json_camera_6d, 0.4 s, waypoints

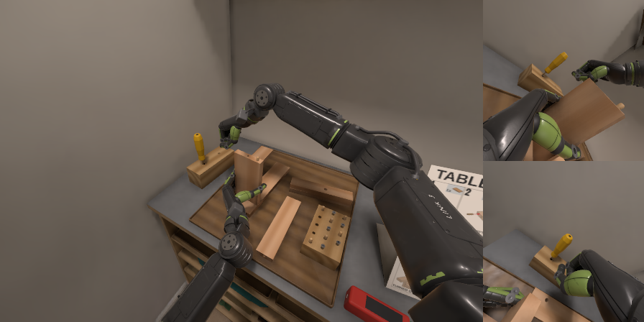R -39 -41 650, -7 80 60, -85 -37 38, 0, tips 35 65 102, 20 42 64, 5 40 64, -10 38 58, -22 38 55. L 23 58 616, 61 -50 62, 79 37 -48, 86, tips 15 6 124, 22 -103 125, 4 -88 127, -12 -93 123, -29 -96 107. Base. Head -13 38. Camera 524, 0 -79 -61
{"right": {"position": [-0.039, -0.041, 0.650], "rotation": [-0.524, 0.478, -0.705, -0.848, -0.366, 0.383], "gripper": 0.000, "thumb": [0.035, 0.065, 0.102], "index": [0.020, 0.042, 0.064], "middle": [0.005, 0.040, 0.064], "ring": [-0.010, 0.038, 0.058], "little": [-0.022, 0.038, 0.055]}, "left": {"position": [0.023, 0.058, 0.616], "rotation": [-0.007, -0.784, -0.620, 0.793, 0.373, -0.481], "gripper": 0.086, "thumb": [0.015, 0.006, 0.124], "index": [0.022, -0.103, 0.125], "middle": [0.004, -0.088, 0.127], "ring": [-0.012, -0.093, 0.123], "little": [-0.029, -0.096, 0.107]}, "base": [0.000, 0.000, 0.000], "head": [-0.222, 0.659]}

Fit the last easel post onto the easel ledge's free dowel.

{"right": {"position": [0.014, -0.009, 0.733], "rotation": [-0.542, 0.465, -0.700, -0.835, -0.392, 0.386], "gripper": 0.000, "thumb": [0.035, 0.065, 0.102], "index": [0.020, 0.041, 0.064], "middle": [0.005, 0.040, 0.064], "ring": [-0.010, 0.038, 0.058], "little": [-0.022, 0.038, 0.055]}, "left": {"position": [0.023, 0.058, 0.617], "rotation": [-0.005, -0.784, -0.620, 0.794, 0.374, -0.479], "gripper": 0.071, "thumb": [0.014, -0.048, 0.121], "index": [0.022, -0.079, 0.129], "middle": [0.004, -0.076, 0.125], "ring": [-0.012, -0.085, 0.123], "little": [-0.029, -0.093, 0.108]}, "base": [0.000, 0.000, 0.001], "head": [-0.222, 0.659]}
